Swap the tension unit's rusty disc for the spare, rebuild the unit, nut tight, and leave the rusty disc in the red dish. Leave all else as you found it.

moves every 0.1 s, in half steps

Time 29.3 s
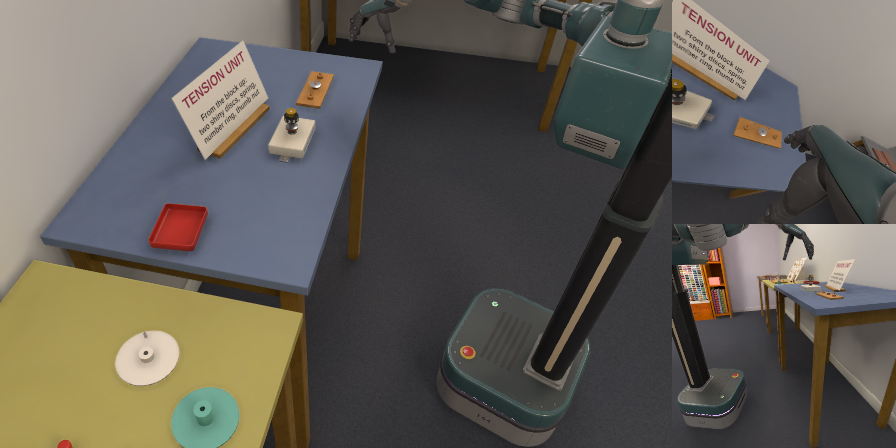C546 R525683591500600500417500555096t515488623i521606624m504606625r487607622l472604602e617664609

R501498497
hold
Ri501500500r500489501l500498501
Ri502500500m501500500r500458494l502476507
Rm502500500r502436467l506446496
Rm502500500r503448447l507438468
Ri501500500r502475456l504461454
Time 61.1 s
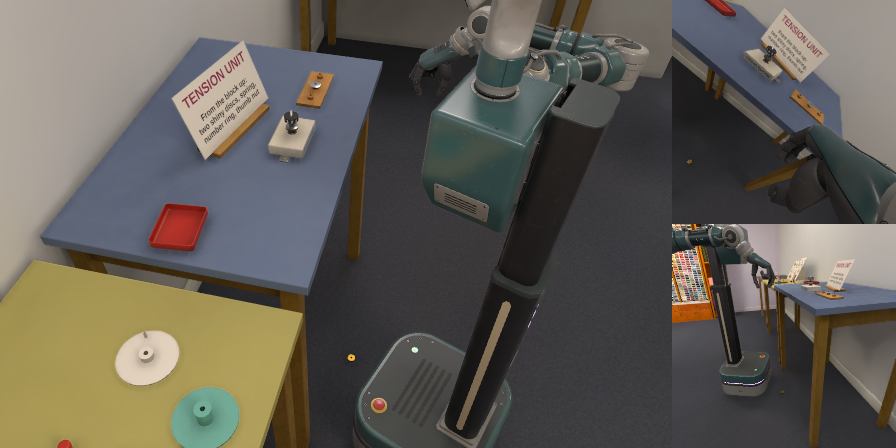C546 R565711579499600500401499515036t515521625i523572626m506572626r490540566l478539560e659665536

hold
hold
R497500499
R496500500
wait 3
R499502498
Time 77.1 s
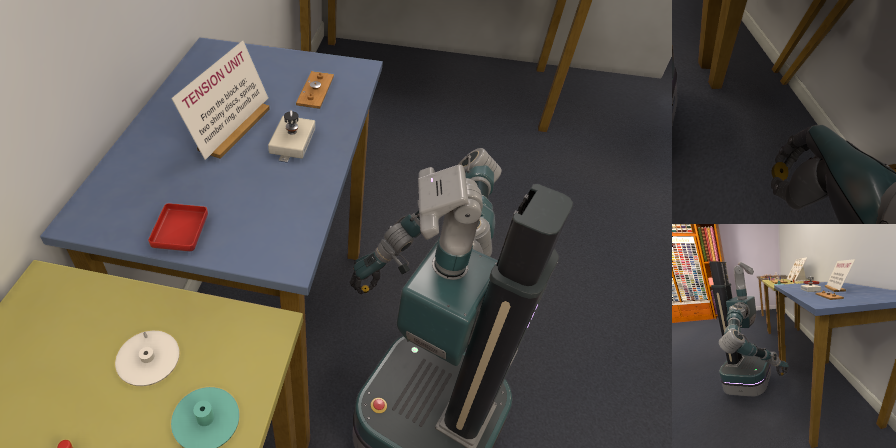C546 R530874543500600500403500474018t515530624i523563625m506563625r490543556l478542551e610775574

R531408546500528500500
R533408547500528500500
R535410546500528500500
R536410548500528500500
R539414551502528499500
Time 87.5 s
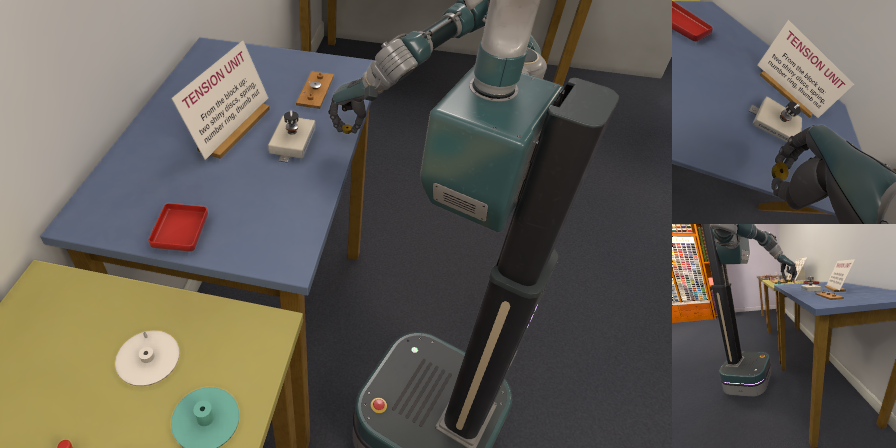C546 R507710536501600500409500541018t514530624i523563626m506563625r490543556l478542551e597648577

R414502428500512500500e343502499
R414506428500512500500e349506486
R420510432501510502500e362508477
R428514438501510502500e384514468
R451526457
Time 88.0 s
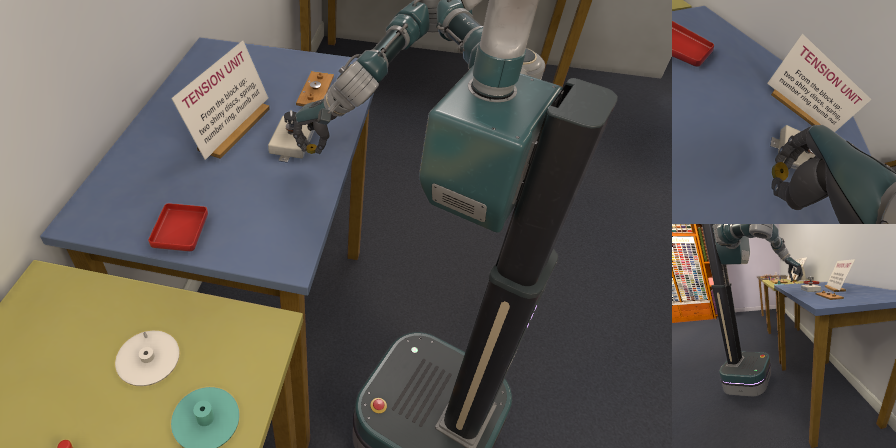C546 R486713519500600500413500550018t514530624i523563625m506564625r490543556l478542551e560650573

R473542476500504500500
R493550492
R500548496
R501538497t501510498
R501524497
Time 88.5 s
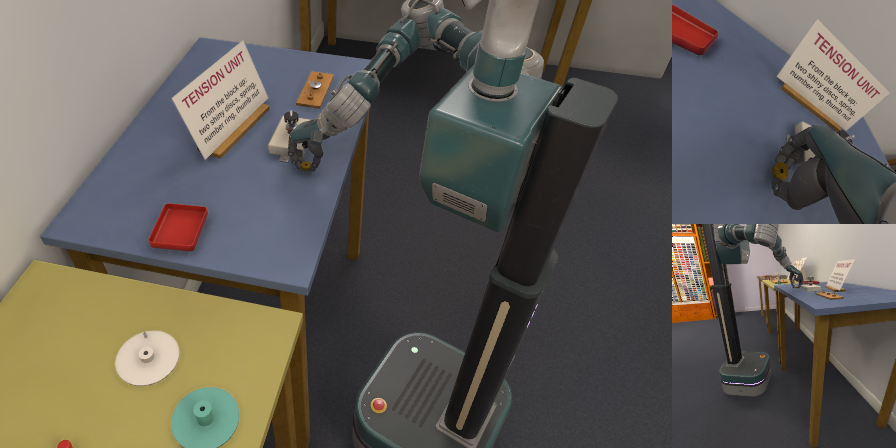C546 R484724518500600500414500551018t514530624i523563625m506563625r490543556l478542551e554658570

R501512497
hold
Rt501511497
Rt501513496i499493498m500495498
Rt501511497m500496499
R501502497500502500500t501505499i500497499m500498499
Rt500499500i500501500m500501500
R499500498500504500500t500499500
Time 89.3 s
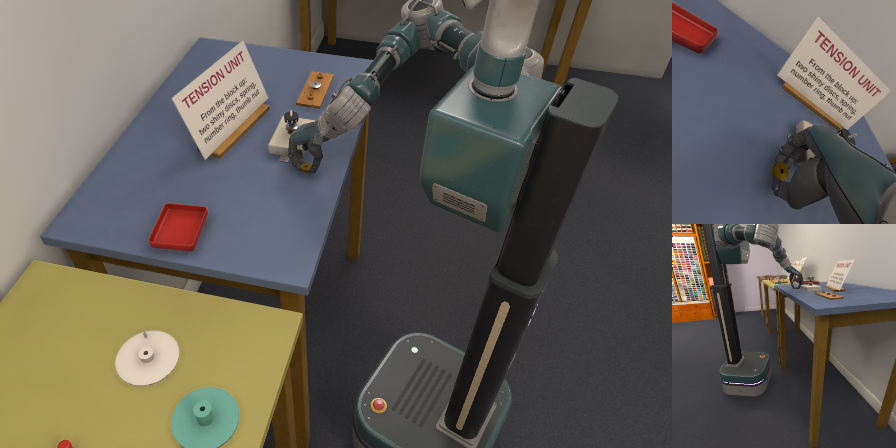C546 R484725518500600500414500551019t514529624i523564625m506564625r490543556l478542551e554659570

Rt500498500i500502500m500502500
R501500497t500498500i500503500m500503500
R501498497t500495500i500505500m500505500
R501484497t501491500i500510500m500509500r500499502l500499501e498482501
R501466497r500498506l501498505e501474504
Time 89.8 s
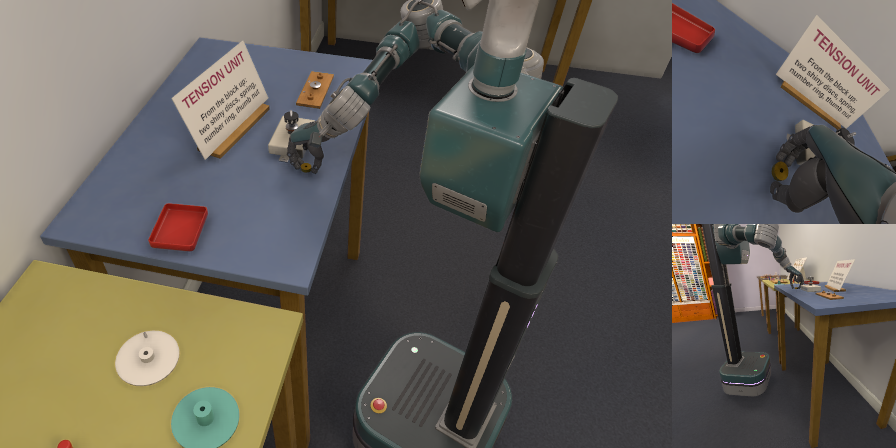C546 R484724518500600500415500553031t514524624i523570625m506570625r490543556l478541551e554658570

R500442496r500499504l501499504
R499426498r501497504l501498504
R494412511r500499505l501498503
R489410528r500499505
R483418550502498499500m500501500l500500502e537452513
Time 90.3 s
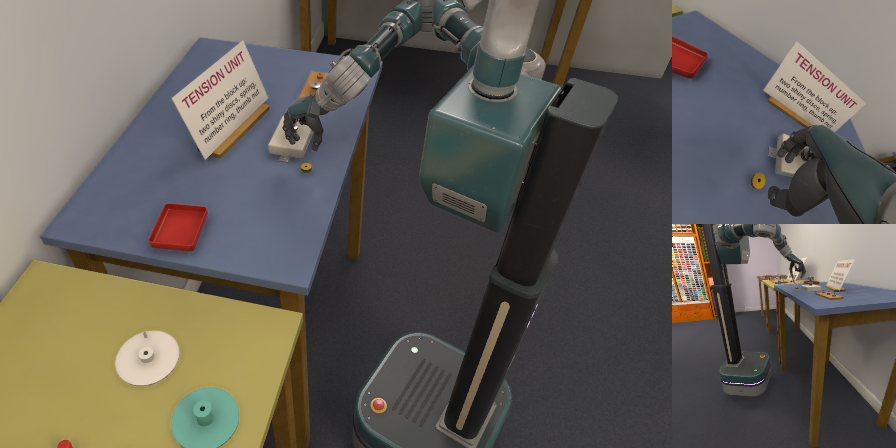C546 R483708519500600500415500553041t515519624i523575625m506574625r490540563l479538557e557648572

R476436570e547462516
R470456583500498500500l500501501e546476512
R468476590l500501501e540492510
R472500582500498500500
R477524567
